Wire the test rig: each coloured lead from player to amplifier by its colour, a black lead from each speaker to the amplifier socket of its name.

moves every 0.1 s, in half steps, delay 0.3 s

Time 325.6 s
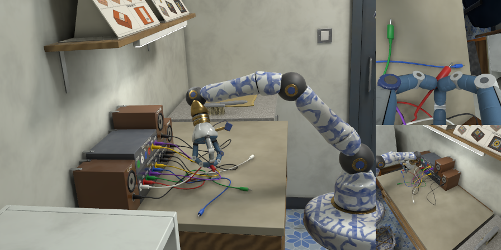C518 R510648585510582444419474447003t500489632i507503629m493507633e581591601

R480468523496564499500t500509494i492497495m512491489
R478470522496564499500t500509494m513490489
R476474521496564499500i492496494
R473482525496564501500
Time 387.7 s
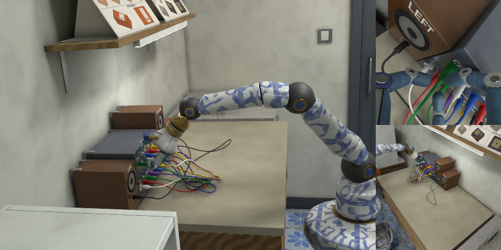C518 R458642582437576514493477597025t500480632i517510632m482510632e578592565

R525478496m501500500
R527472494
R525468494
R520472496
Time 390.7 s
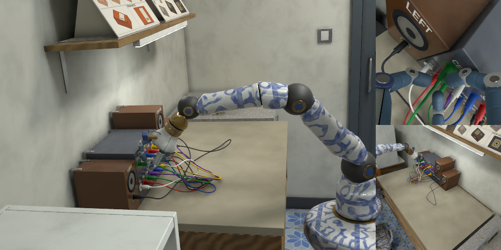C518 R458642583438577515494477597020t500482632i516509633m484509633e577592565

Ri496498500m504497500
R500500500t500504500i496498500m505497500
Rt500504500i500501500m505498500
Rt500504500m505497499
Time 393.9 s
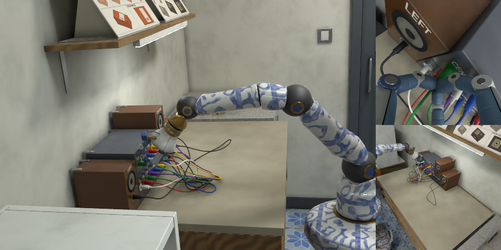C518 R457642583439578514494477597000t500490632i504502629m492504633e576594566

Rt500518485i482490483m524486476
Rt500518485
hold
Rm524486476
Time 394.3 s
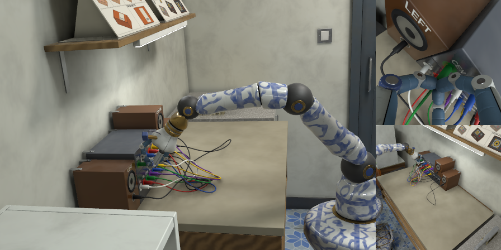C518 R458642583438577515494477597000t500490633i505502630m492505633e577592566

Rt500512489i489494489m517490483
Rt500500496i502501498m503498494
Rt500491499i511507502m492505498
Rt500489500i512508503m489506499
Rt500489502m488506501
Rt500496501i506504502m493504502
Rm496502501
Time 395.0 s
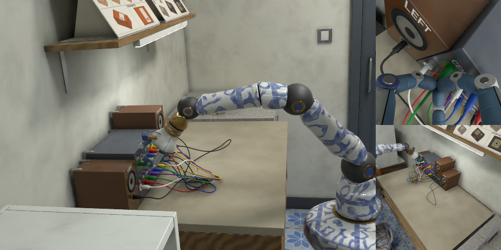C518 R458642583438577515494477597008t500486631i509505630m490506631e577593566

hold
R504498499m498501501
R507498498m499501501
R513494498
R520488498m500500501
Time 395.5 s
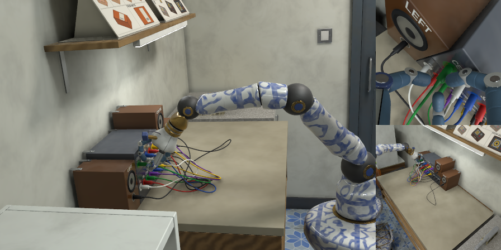C518 R458642583438577515494477597025t500479633i517510632m482510632e577593565

R525478496
R527472494m502499500
R525470494
R521472494
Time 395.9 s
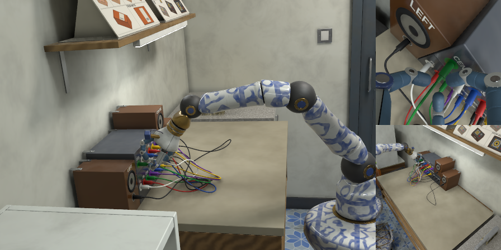C518 R460641582438577515494477597026t500480633i518510632m481511633e580590565

R511482497
hold
R500500500
hold
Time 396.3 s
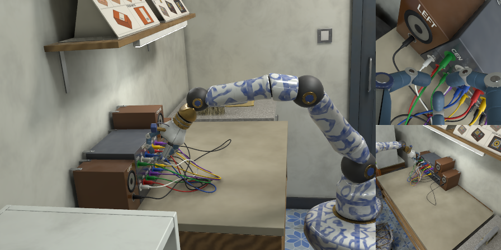C518 R466635581438577515494477597025t500480633i518510632m482510633e585587565

R502498501t500497500i502501500m497501500
R509490499t500492500i507504500m493504500
R521478494501500498500t500487502i512507503m488507502
R539458490501500492500t500488504i512507505m488507504
R554444489499500483500t500492504m492505504
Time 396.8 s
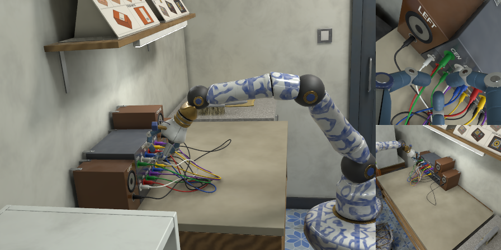C518 R466634581438577515494477597025t500479633i518510632m482510633e586586565

R568440485499498477500
R577442484499498472500
R582448481499500472500
R582456481499500472500
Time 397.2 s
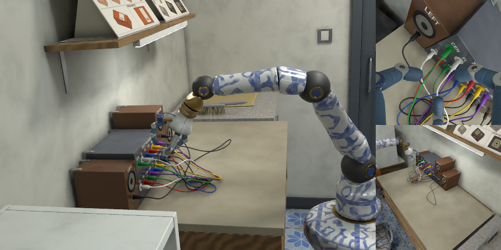C518 R474626579443581515493478597053t500466636i530517637m470517636e590583565

R575466483499500478500
R564476485501500485500t500499500
R546484490501500492500
R529490495
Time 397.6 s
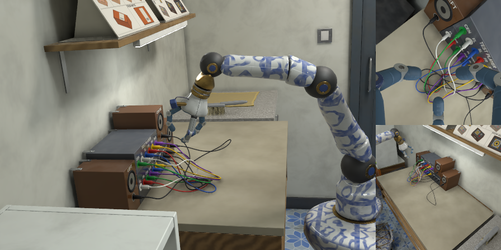C518 R492615575459590514488480597055t500465637i531518637m469518637e596581566

R513498498499500497500
hold
hold
hold
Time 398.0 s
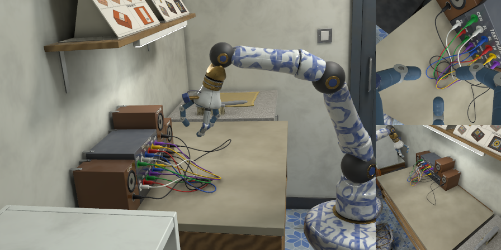C518 R502612573465593514487481597056t500464637i531518637m469518637e602578567

hold
hold
hold
hold
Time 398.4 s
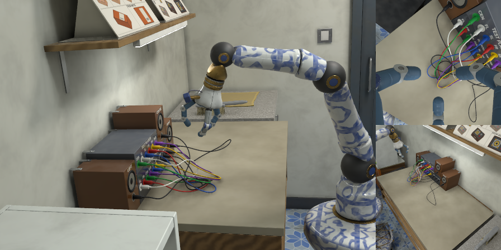C518 R503612573465593513487481597056t500464637i531518637m469518637e602578567

hold
hold
hold
hold
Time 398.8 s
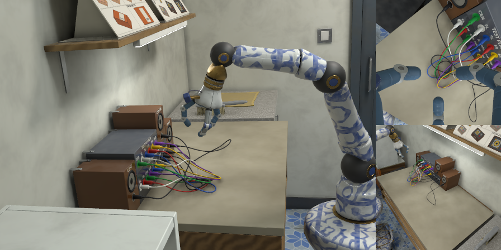C518 R502612573465593513487481597056t500464637i531518637m469518637e602578567

hold
hold
hold
hold
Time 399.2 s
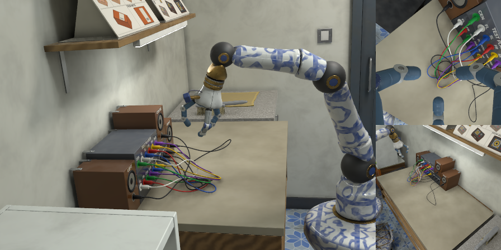C518 R502612573465593513487481597056t500464637i531518637m469518637e602578567

done
